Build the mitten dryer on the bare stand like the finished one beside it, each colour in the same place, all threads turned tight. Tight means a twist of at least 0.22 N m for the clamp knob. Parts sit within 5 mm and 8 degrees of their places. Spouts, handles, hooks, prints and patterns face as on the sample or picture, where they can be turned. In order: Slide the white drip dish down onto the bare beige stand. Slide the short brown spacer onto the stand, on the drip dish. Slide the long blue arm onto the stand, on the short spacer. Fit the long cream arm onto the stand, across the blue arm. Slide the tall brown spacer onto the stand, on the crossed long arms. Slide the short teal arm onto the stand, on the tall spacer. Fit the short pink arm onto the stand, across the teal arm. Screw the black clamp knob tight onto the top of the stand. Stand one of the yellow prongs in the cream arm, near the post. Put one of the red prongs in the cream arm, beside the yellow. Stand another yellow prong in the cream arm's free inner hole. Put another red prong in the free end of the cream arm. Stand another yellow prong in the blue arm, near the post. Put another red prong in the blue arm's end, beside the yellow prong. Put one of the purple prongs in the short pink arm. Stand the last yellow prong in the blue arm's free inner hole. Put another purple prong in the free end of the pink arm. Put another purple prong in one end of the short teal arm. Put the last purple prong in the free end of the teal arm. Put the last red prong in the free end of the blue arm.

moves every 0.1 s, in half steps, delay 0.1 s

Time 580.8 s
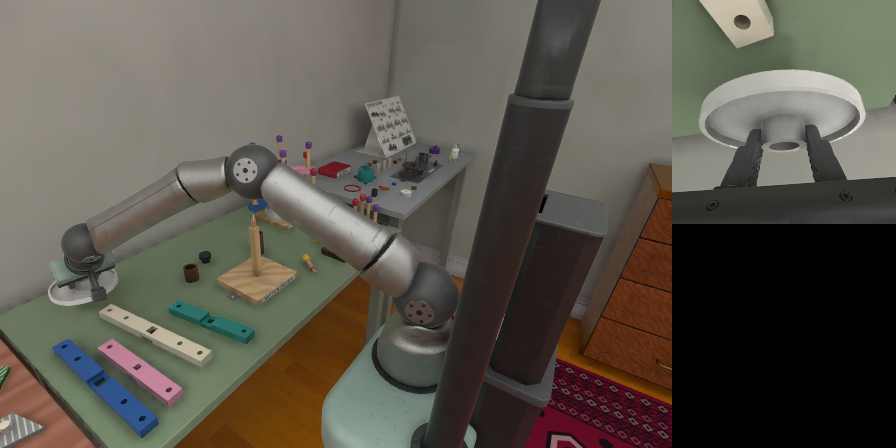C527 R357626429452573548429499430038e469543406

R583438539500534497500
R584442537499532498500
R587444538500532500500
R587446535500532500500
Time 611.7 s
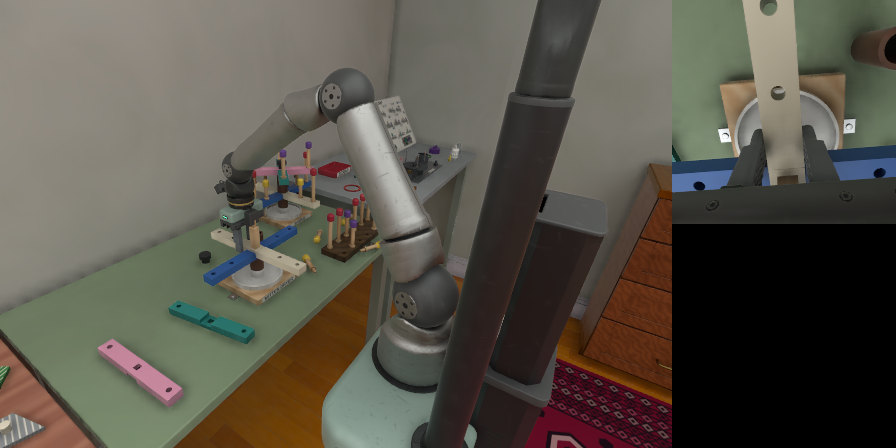C527 R443626462500600500555500583031e506518420

hold
hold
R502500499500500500524
hold
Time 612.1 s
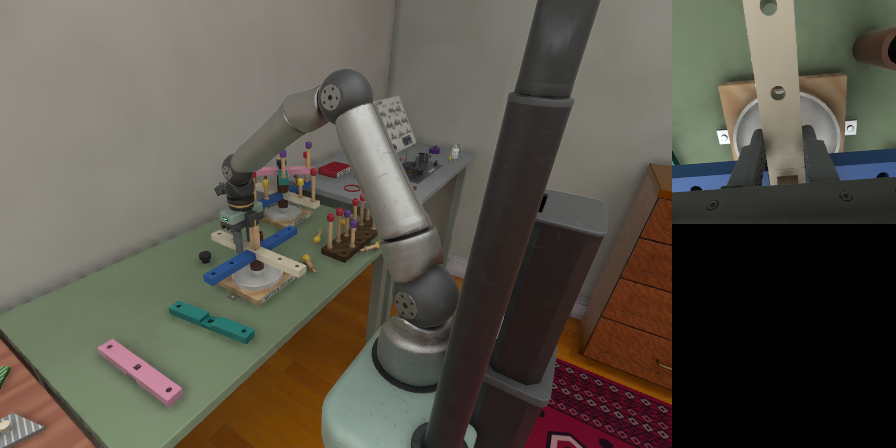C527 R443627462500600500555500583033e506518420

hold
hold
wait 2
R495476504
R492452512
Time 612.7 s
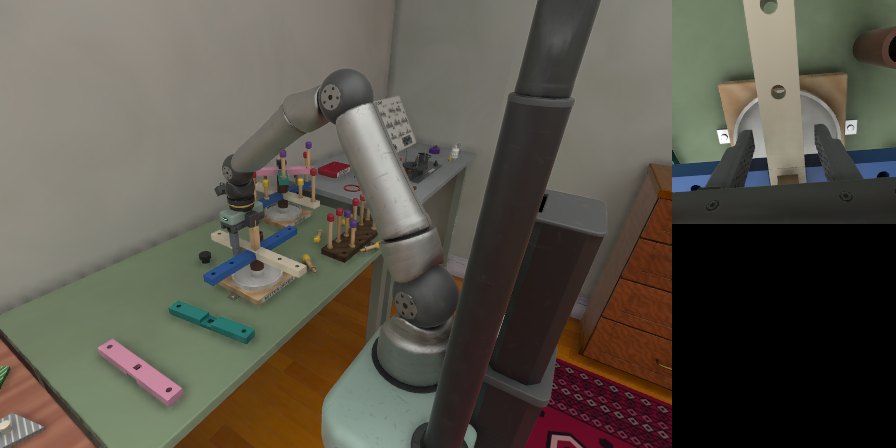C527 R443626462500600500555500583055e506518420

R494450531
R495464551
R499484572
R505502586
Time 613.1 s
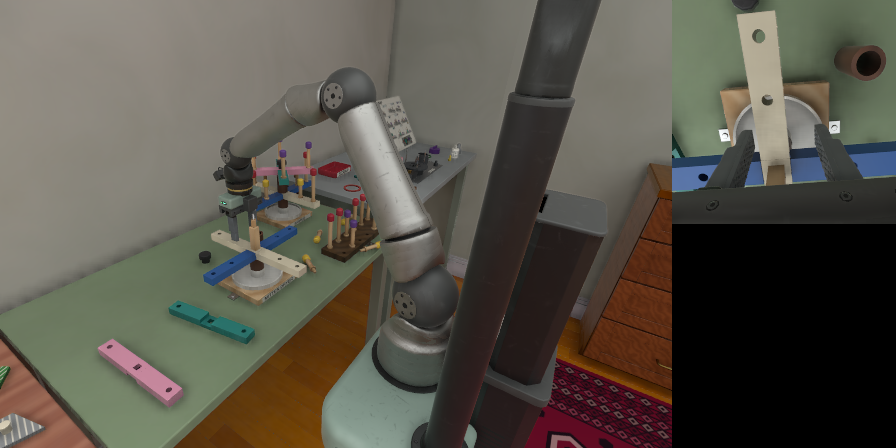C527 R441616471500600500555500583055e506520423

R510524592500502500500
R511538586
R508546568
R508544545
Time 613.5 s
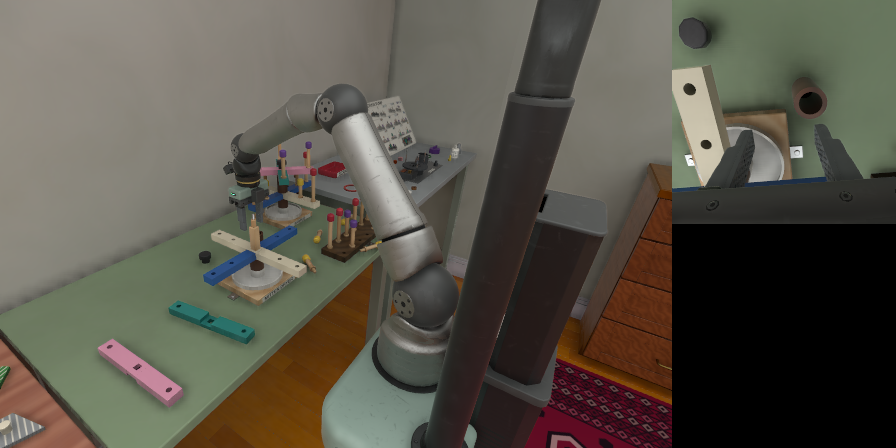C527 R443622490500600500556500583055e504529435

R506528523
hold
hold
hold
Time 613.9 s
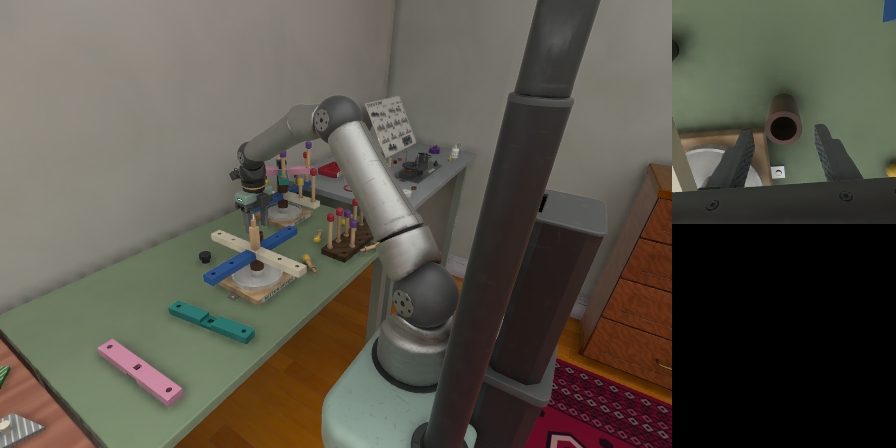C527 R444627495500600500556500583055e503532437

hold
hold
R499520498
R498542501
R498550501
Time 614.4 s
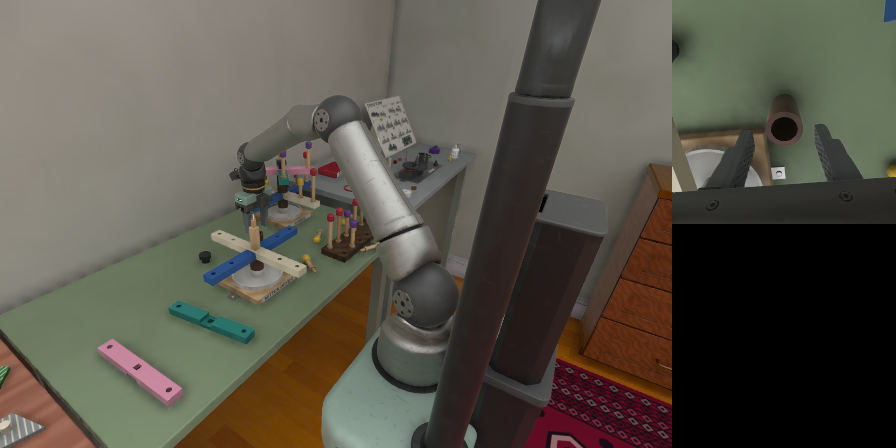C527 R444630494500600500556500583055e502533438

R500542500
R502524499
hold
R500500500
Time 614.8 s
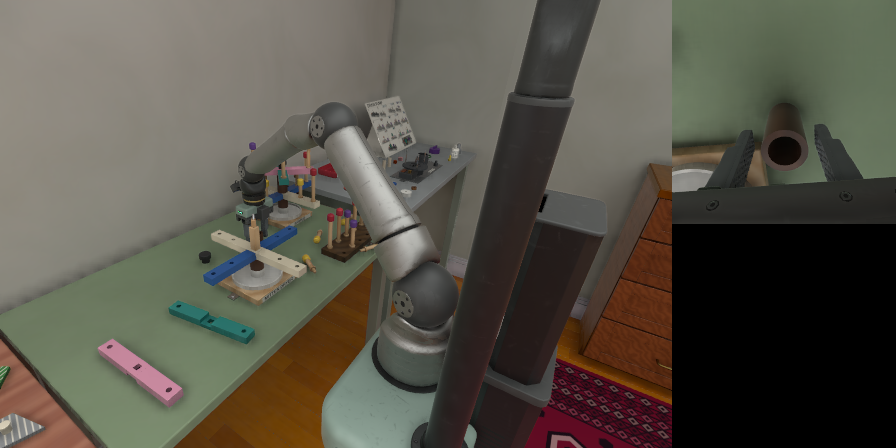C527 R444638494500600500556500583055e501535439

hold
R500500500500500500460
R500500500500500500460
R500500500500500500462
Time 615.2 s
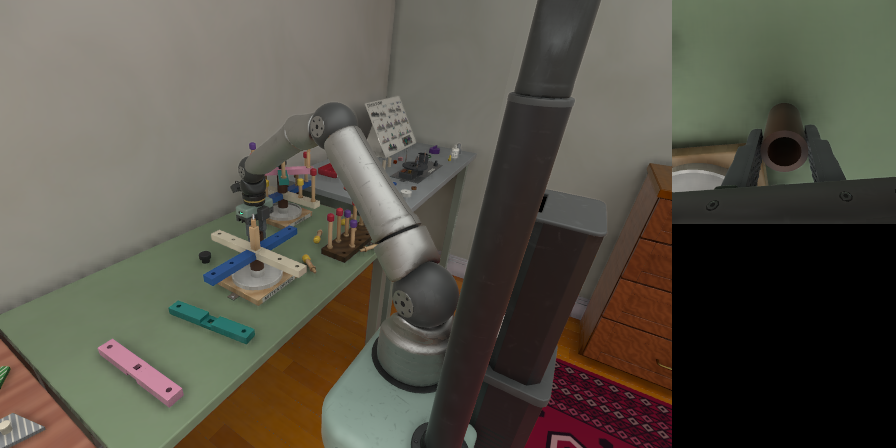C527 R444638495500600500556500583036e501535439

hold
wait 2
R500470497
R501438492
R502418480
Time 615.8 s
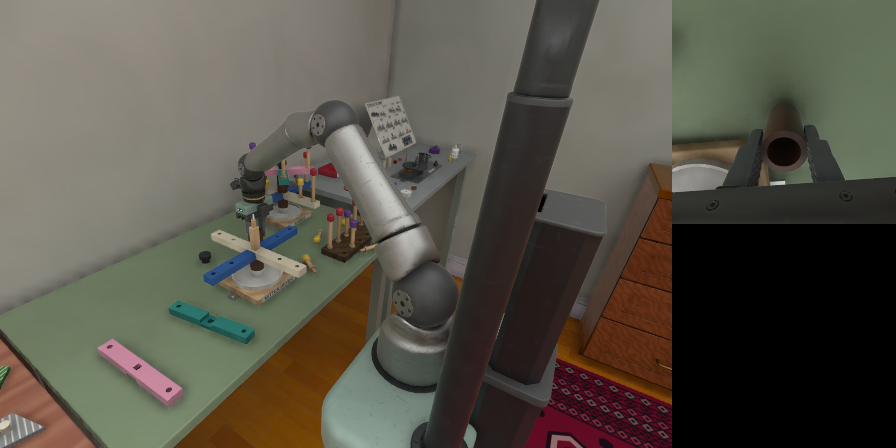C527 R444633494500600500556500583036e502534439

R505414468
R507412458
R508414452
R510416448
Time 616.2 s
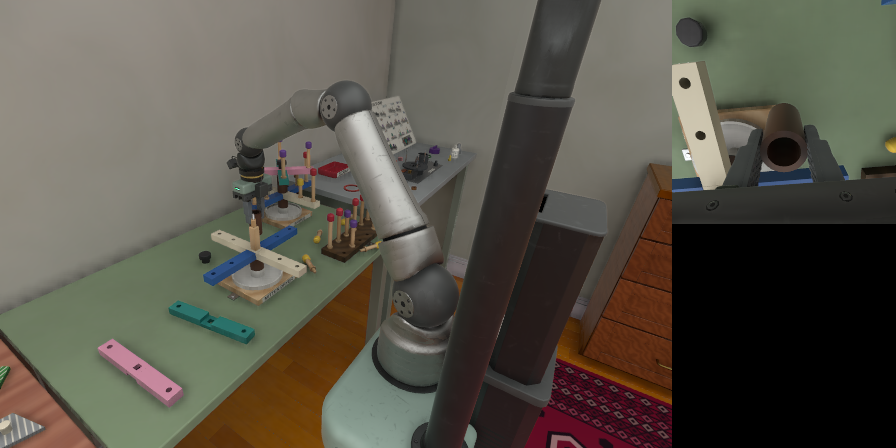C527 R445611485500600500556500583036e508521427

R510416446
R509414447
R510416448
R511418447
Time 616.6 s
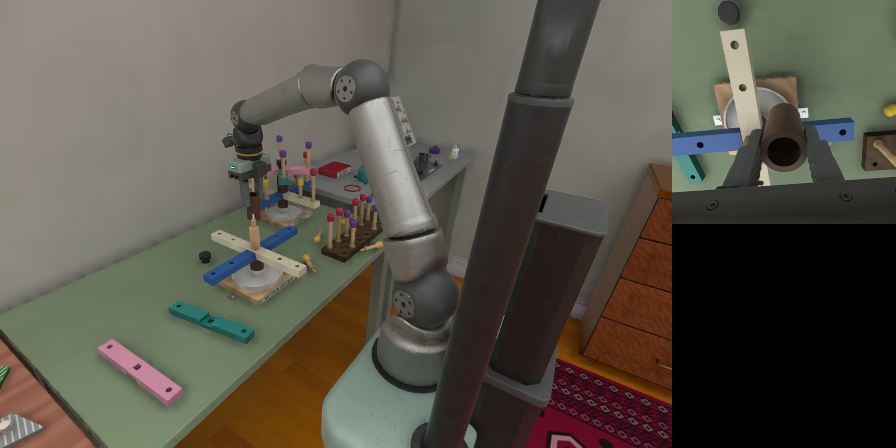C527 R448592473500600500556500583036e514512415

R512426442
R512450442
R510474446
R506504459
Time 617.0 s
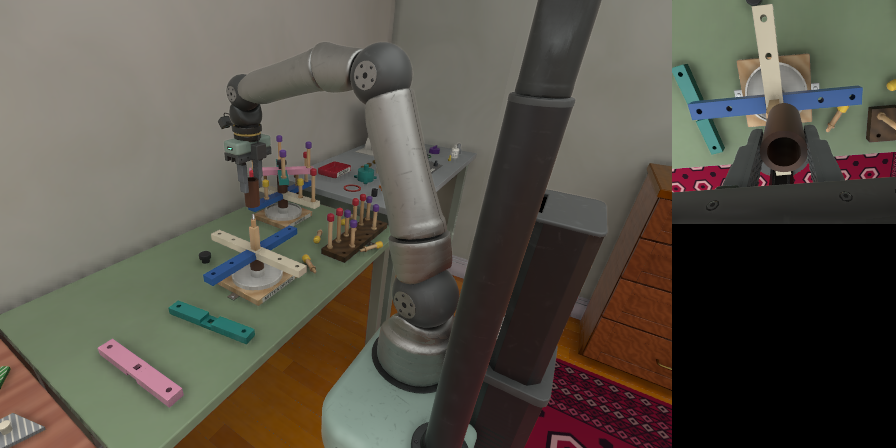C527 R450581460500600500556500583036e520506405

R504522473
R501520489
hold
hold
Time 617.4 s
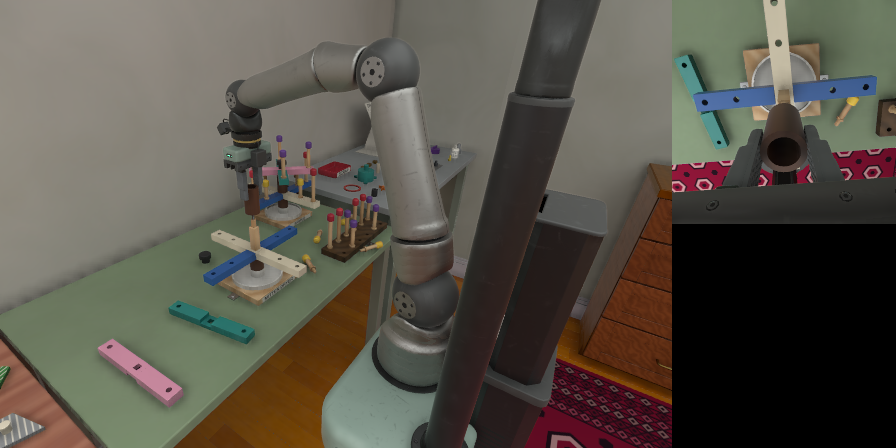C527 R451584457500600500556500583036e521506403

R500500500
R500502500
R500516500
R500530500
R500538500
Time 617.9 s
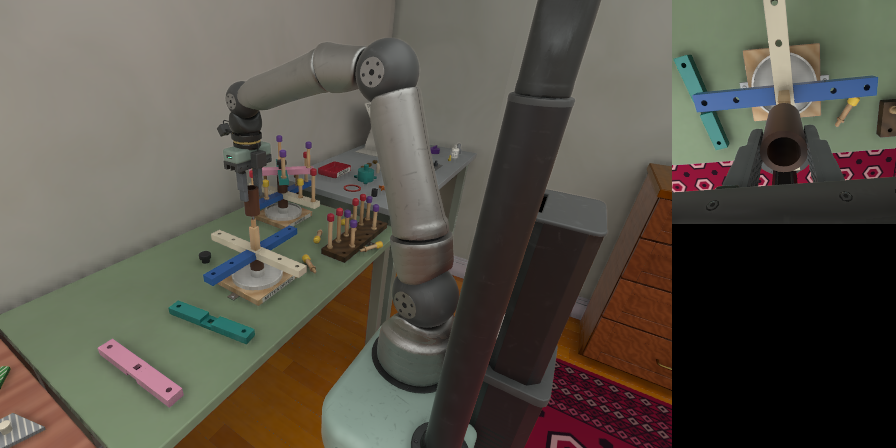C527 R451587457500600500556500583036e521506404

R500542500
R500544500
R500550500
R500564500e490512523
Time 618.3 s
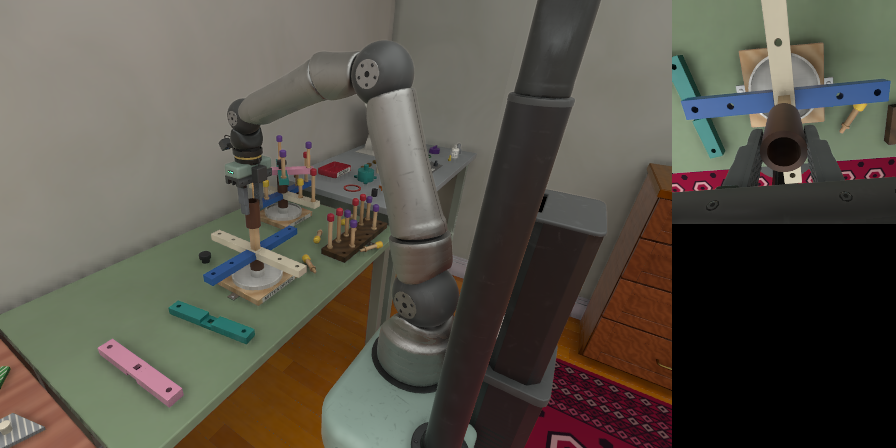C527 R451596457500600500556500583036e519507406

R500572500
R501558502
R500538500
R502518499
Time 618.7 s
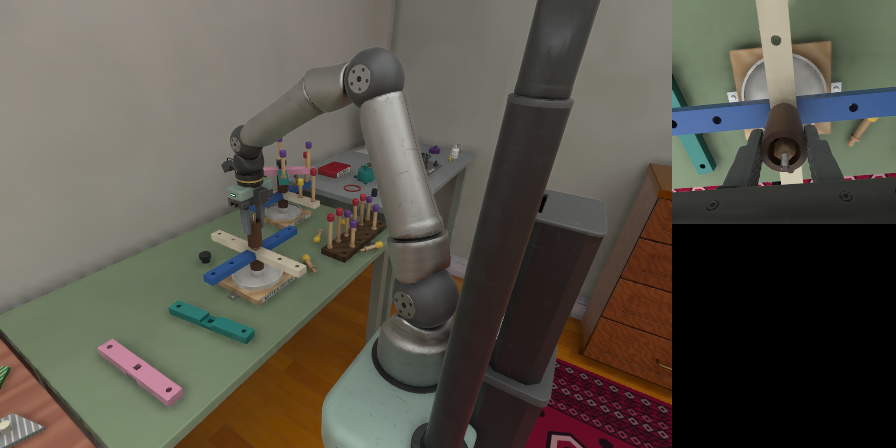C527 R451610457500600500556500583036e516510411

R500504500
hold
hold
R500500500500500500513
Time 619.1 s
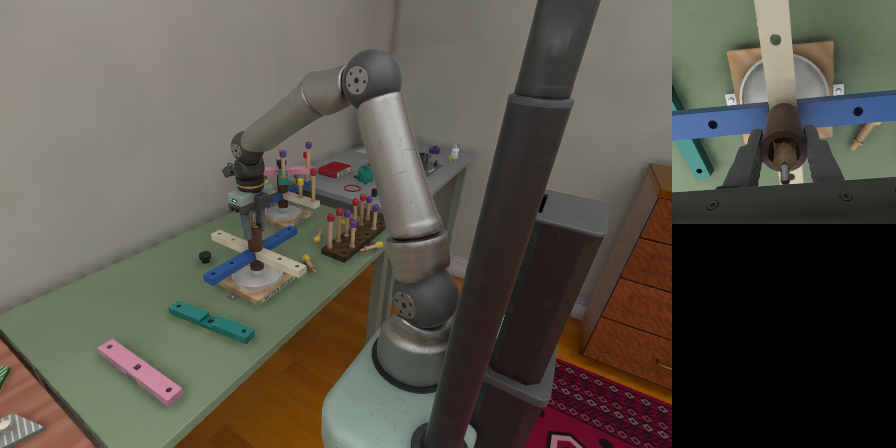C527 R451611457500600500556500583036e516510411

hold
hold
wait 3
R504468499
R507438497
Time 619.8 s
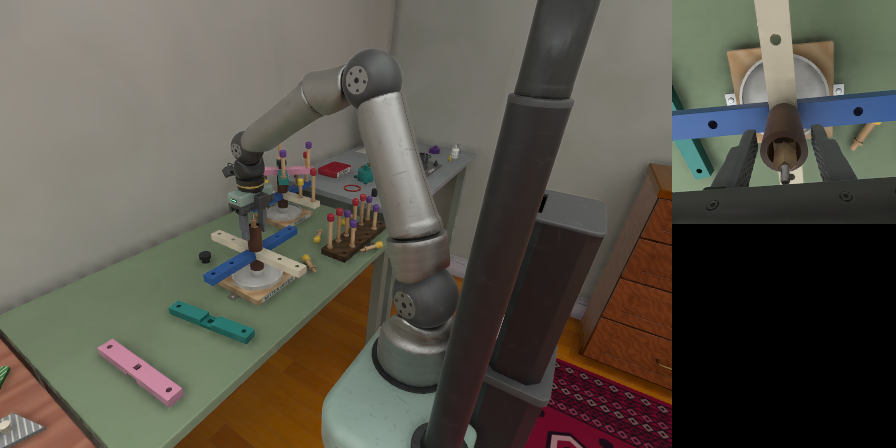C527 R451611457500600500556500583049e517509410

R516438482
R519456466
R509482444502496506500
R492510427507494512500
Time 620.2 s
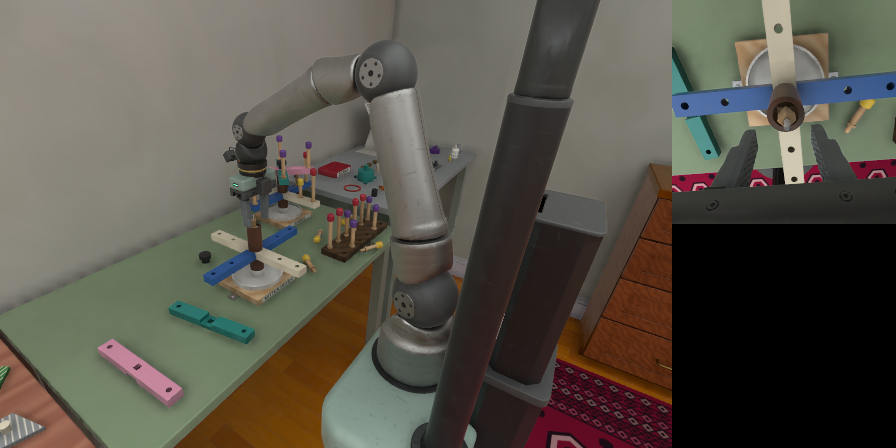C527 R454599451499600501556500583049e523505401

R479534417510494515500
R472550417509492518500
R466558422509492518500
R462562425509492518500
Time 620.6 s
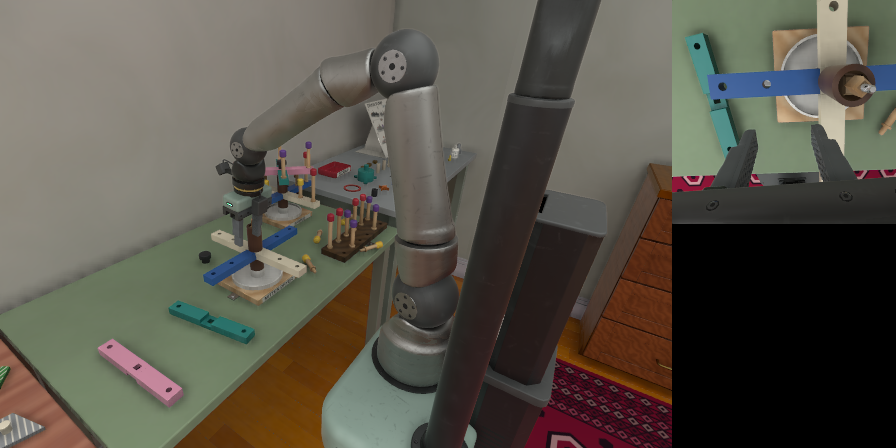C527 R449607433486599507551501586049e526502393

R462566428509492518500
R463568432509492518500
R462574441509492518500
R463576451509492518500
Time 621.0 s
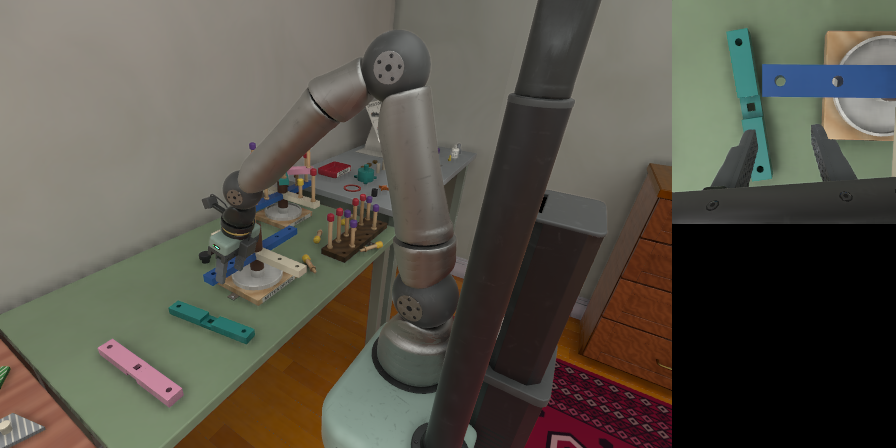C527 R441622418472595514545500589049e518504393

R468566467507494515500
R475554482506496511500
R482540494503496507500
hold
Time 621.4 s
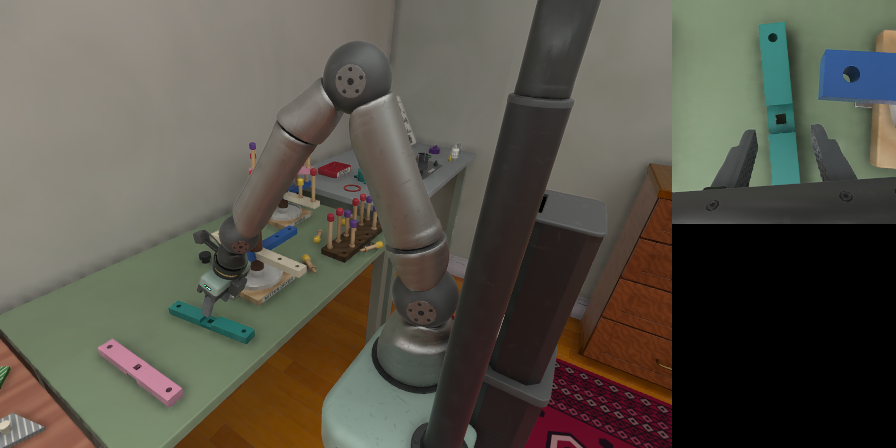C527 R434637411463591517541500591049e504509387

R500502503
hold
R500500500
R496508501
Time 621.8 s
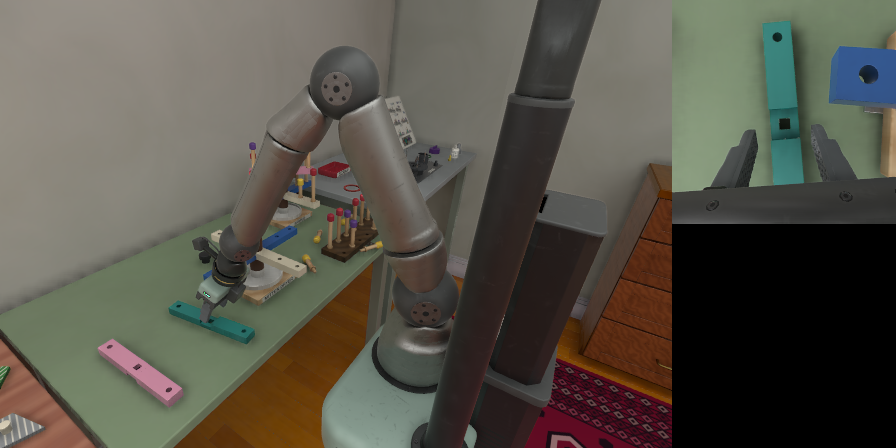C527 R434638411462591517541500591049e504509387

R488528504
R483540508
R483542508
R487532506501502502500
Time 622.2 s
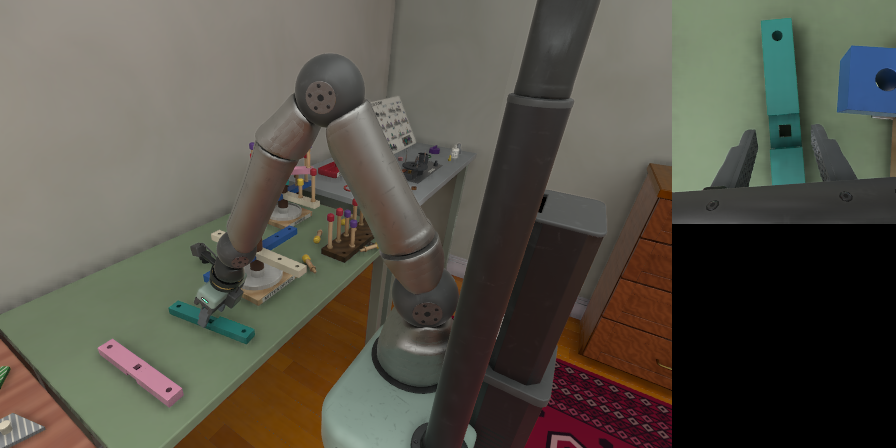C527 R431644412462591517541500591049e495513385

hold
R498502501
R501500502
hold
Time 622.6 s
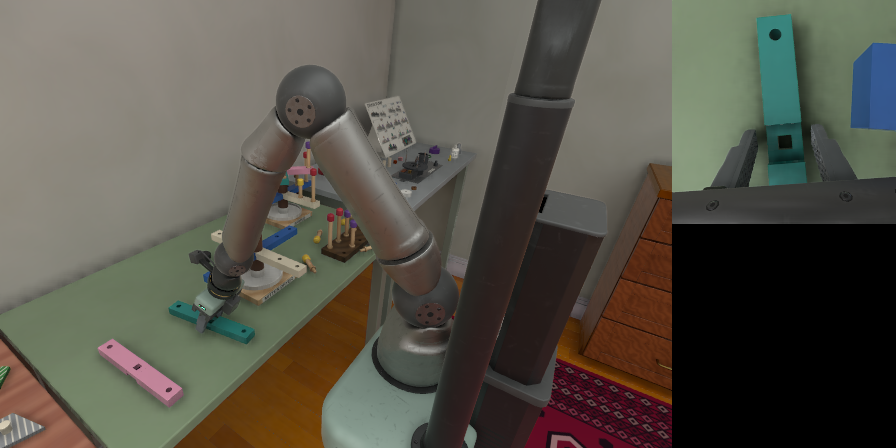C527 R430647413461591518541500591049e492515383

R500500500500500500460
R500500500500500500460
R500500500500500500469
hold
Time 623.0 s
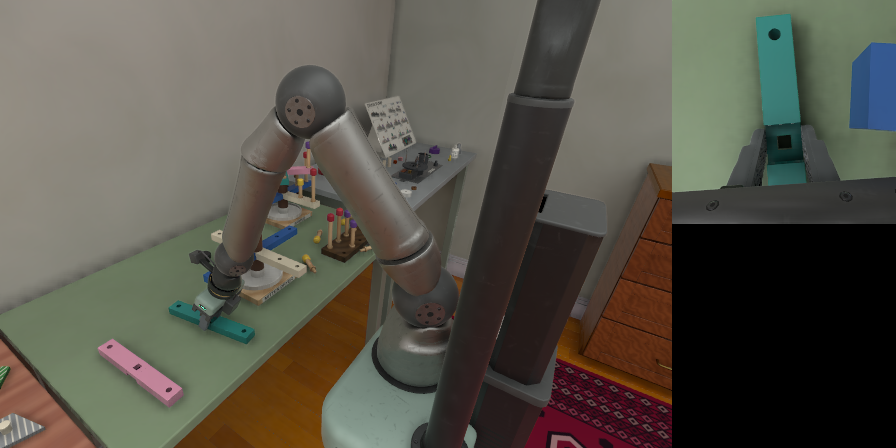C527 R430647413461591518541500591031e492515383

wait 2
R499468493
R500434487
R503412485500510500500e584458525
R503404485499520498500e586462508
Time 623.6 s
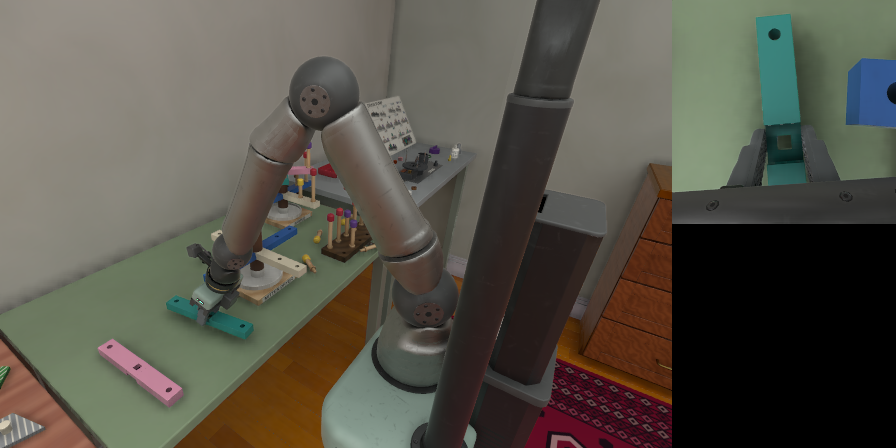C527 R430640412461590518542500591031e499511385

R510400497500528500500e582468490
R519400511500534500500
R524406532500536500500
R527416550500534500500
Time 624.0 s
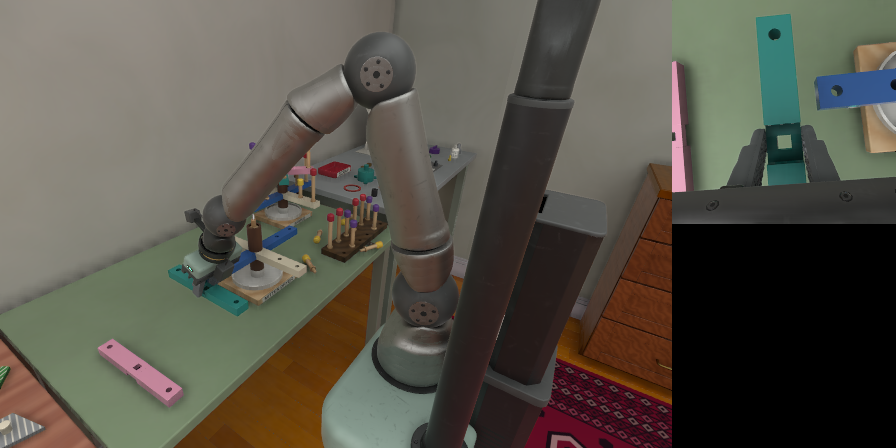C527 R433615412467591526562500578031e521502384

R528424567500534500500
R532434577500536500500
R534444583502536499500
R534452586502536499500
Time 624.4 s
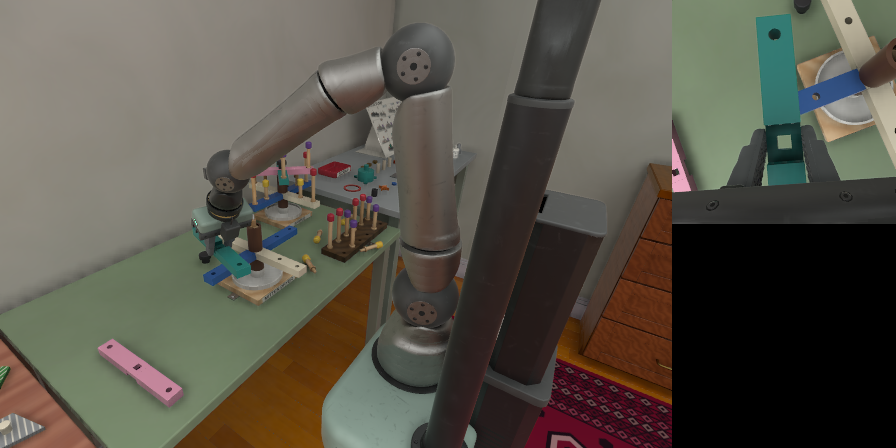C527 R440599427475591534581500559031e530501383

R533458592500536500500
R533466594500534500500
R530480591500532500500
R524492581502530499500
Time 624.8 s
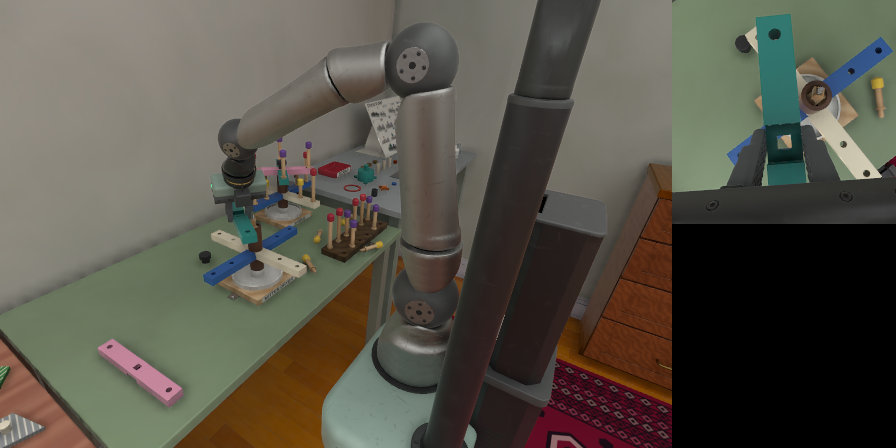C527 R447590448485591539594500535031e528501386

R516510554502520499500
R509524527501512502500
R503518510
hold
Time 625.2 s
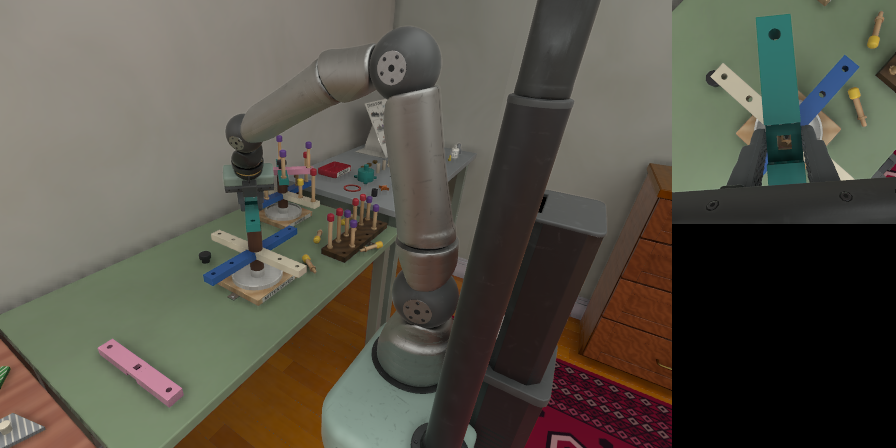C527 R451593458491591541598500521031e524502389

hold
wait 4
R499500498
hold
hold
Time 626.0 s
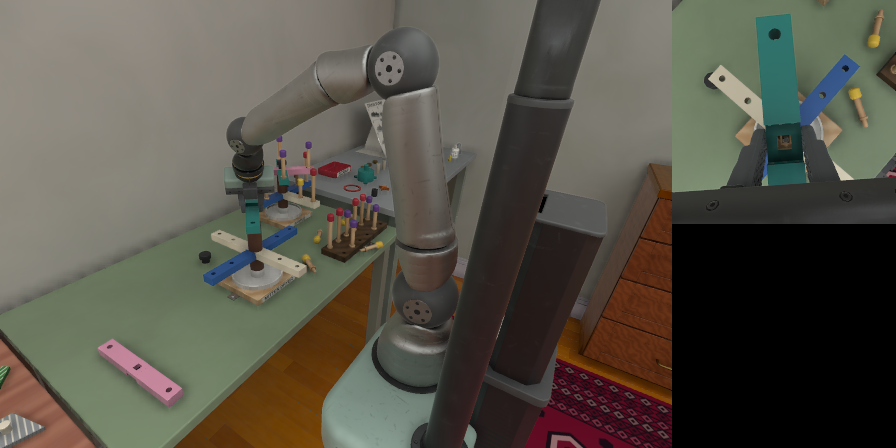C527 R450594458491591541598500521031e524502389

hold
R503512500
R503526500499502498500
R500526500
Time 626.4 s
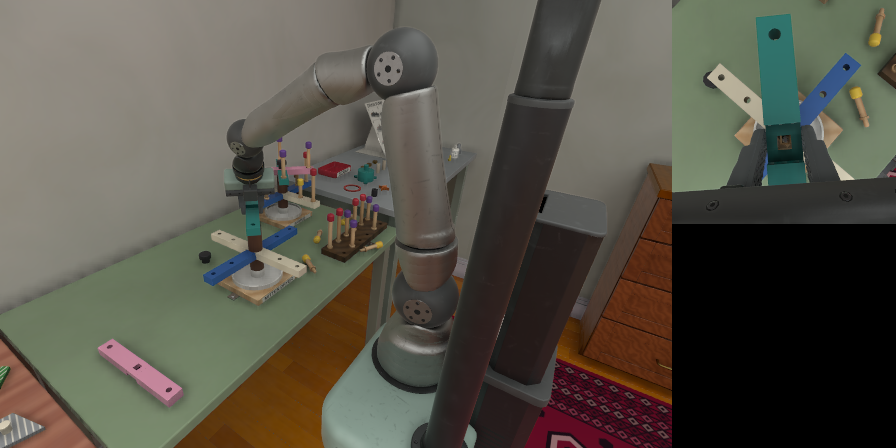C527 R451596458492591541598500520031e523503389

R500520500
R500518500
R500518500
R500520497
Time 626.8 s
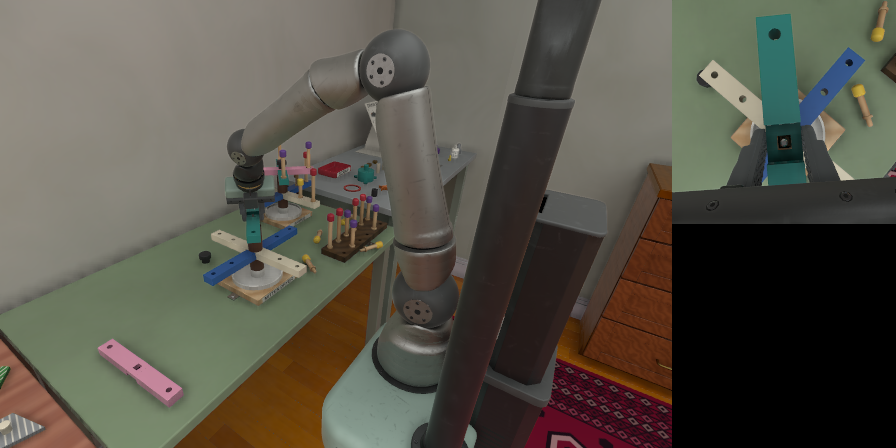C527 R451601458492591541598500520032e521503390

R500516497
R500510497
R500504497500500500500
hold
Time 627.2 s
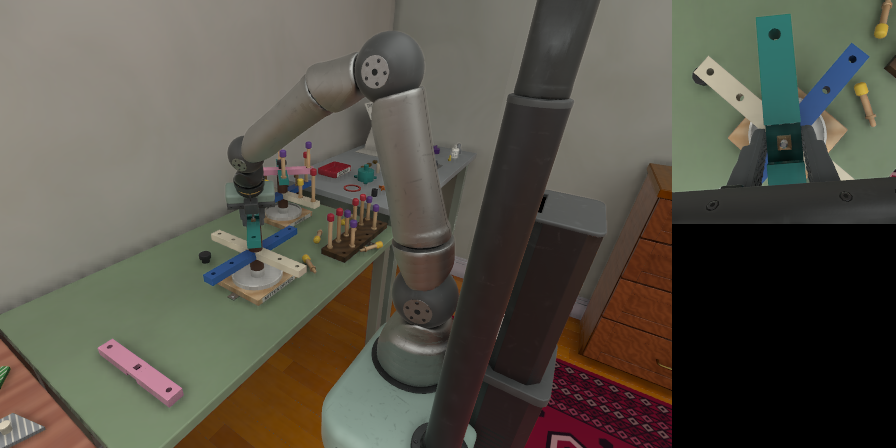C527 R451603458492591542598500520031e520504391

hold
R500500500500500500500
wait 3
R500500500500500500517
hold
hold
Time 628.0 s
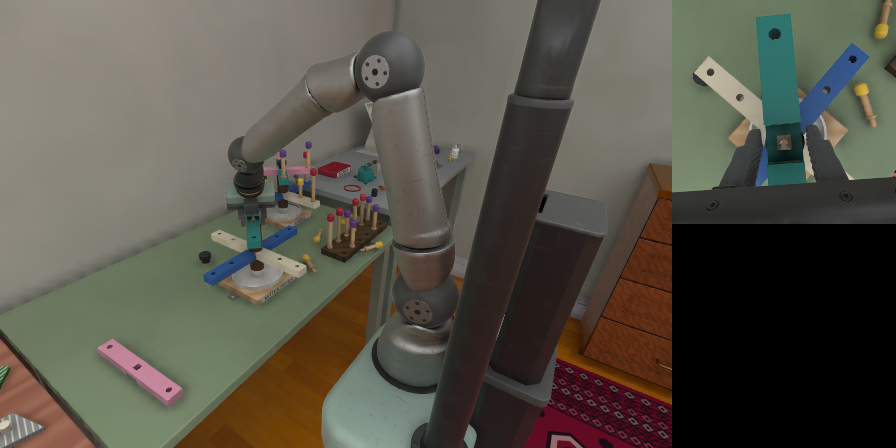C527 R451603458492591542598500520048e520504391

hold
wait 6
R503474485
R502450468499498498500
R492450452497494497500
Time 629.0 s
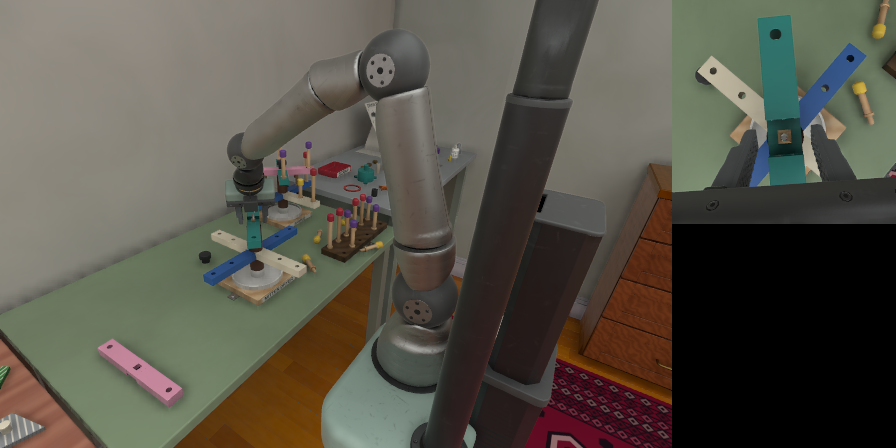C527 R451599456492591541598500520048e522503390

R473466442495490497500
R453486432491484495500
R436506431489478493500
R429524434491478492500
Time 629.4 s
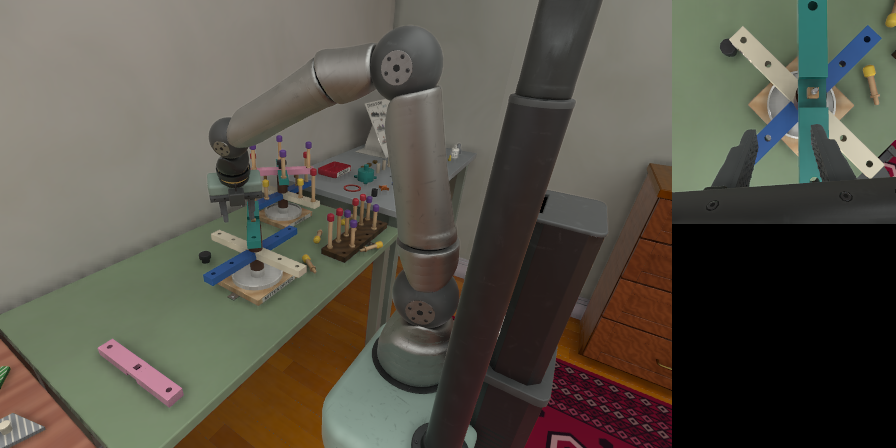C527 R441594440491593535595497533048e522502387

R427532435489478493500
R428538437489478493500
R431542437489478493500
R434542435489478493500
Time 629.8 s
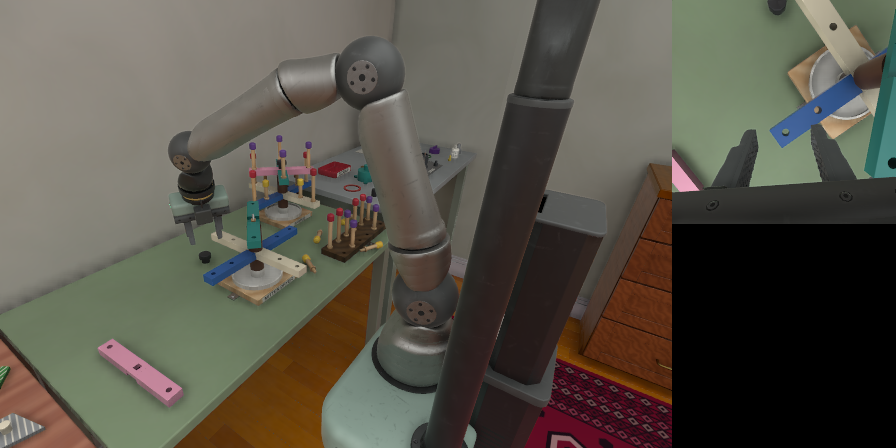C527 R425602426491596526587495548048e509507389

R437544435489478493500
R440546432489478493500
R443548430489478493500
R449548428491476495500
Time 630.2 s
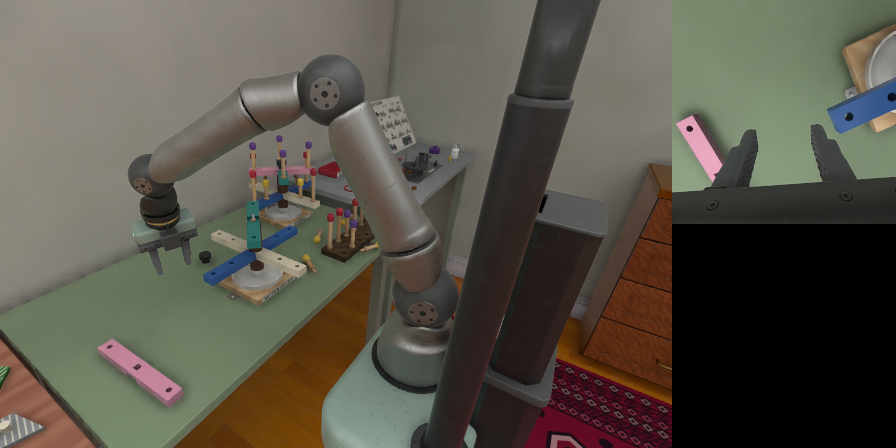C527 R412612411493598517578495563048e496514390

R455550426489478496500
R460550425488478494500
R466552422489478493500
R473556422489478493500
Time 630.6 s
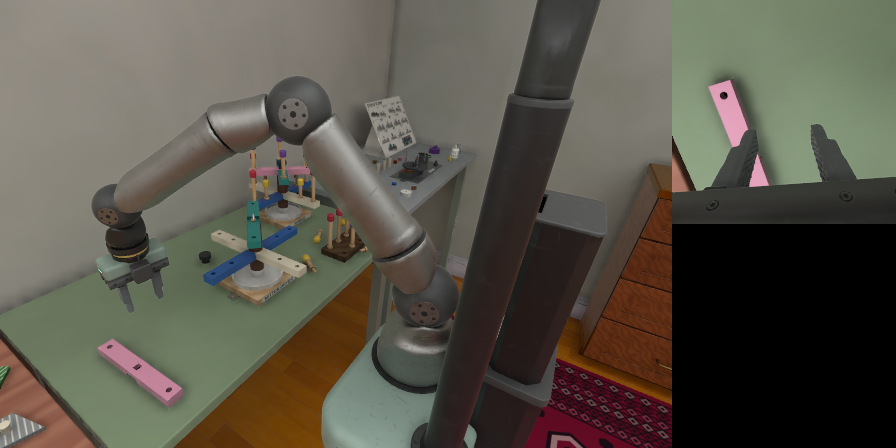C527 R403624394496600508565497576048e484521389

R480560424489478493500
R489558442491482495500
R497552461493486495500
R499530483496492498500
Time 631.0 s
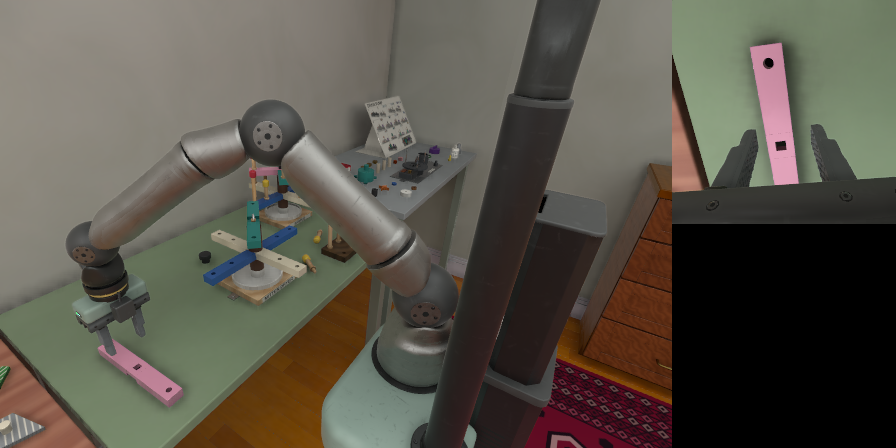C527 R400636380501600501553499584048e475529388

R499510496
hold
hold
R500522500
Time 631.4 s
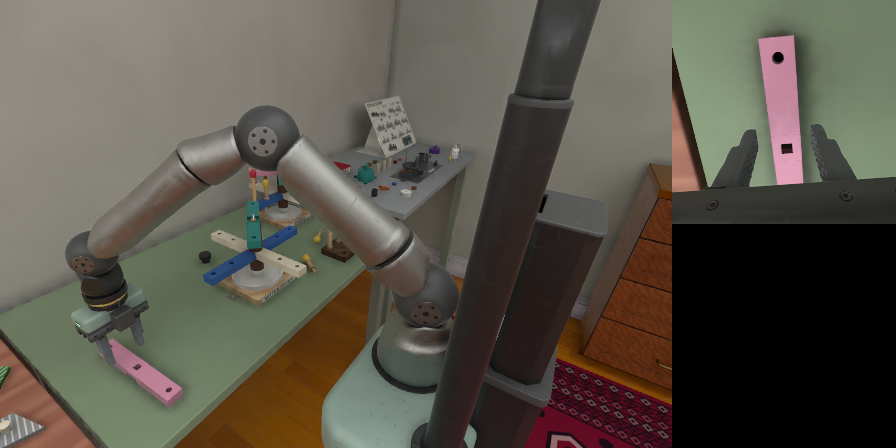C527 R400638380501600500553500585048e475530389

R500542500
R500548500
R501540502
R500524500
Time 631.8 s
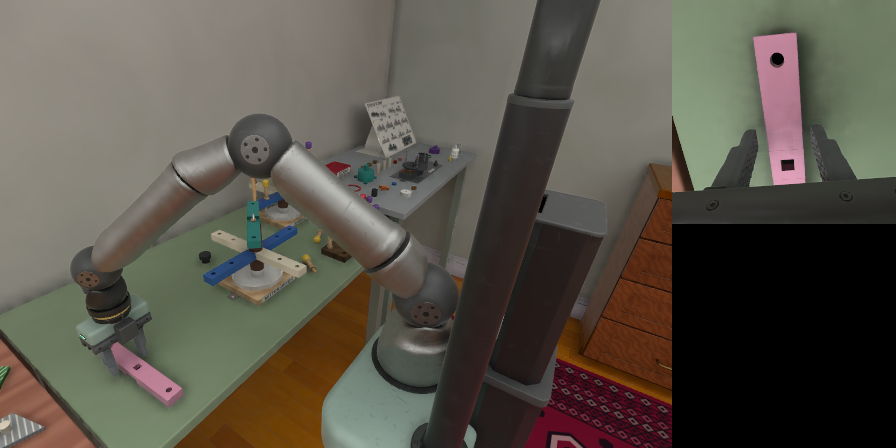C527 R400647380501600500553500585048e471534389

R500510500
R500500500
hold
R500498500500498500460
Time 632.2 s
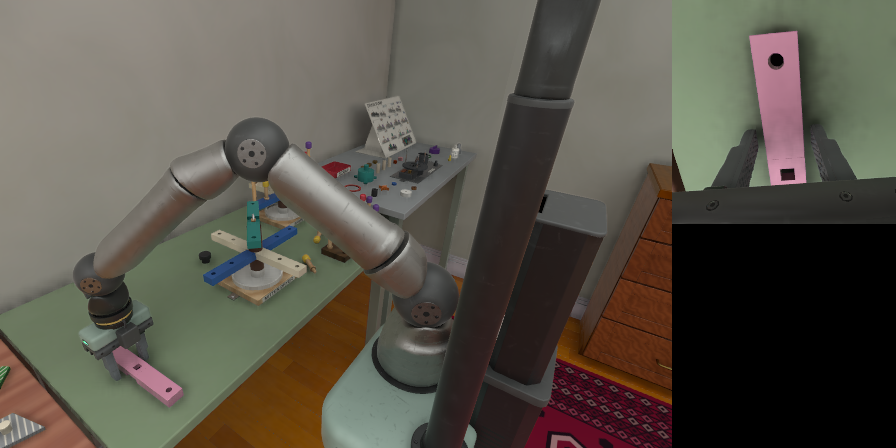C527 R400648380501600500553500585048e471534389

R500500500500498500460
R500500500500500500466
hold
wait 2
R503468503500496500500
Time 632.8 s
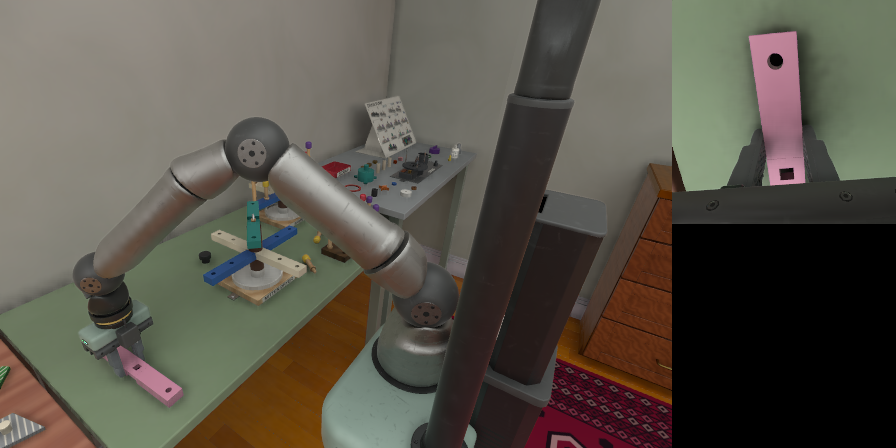C527 R400648380500600500552500585031e471534389

R506434508500490500500
R514414520500484500500
R522412534500482500500
R531412545500482500500
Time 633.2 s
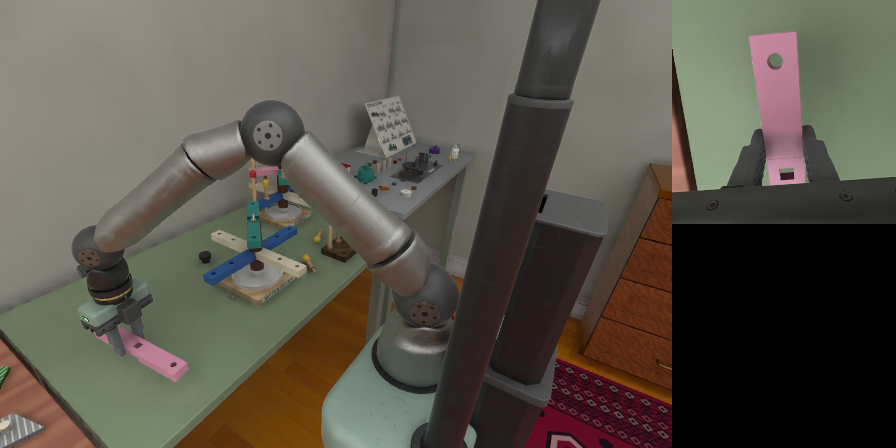C527 R403631384500600500543500591031e480525391

R534416552500480500500
R538426559499480498500
R540430565500480497500
R542434569502480499500
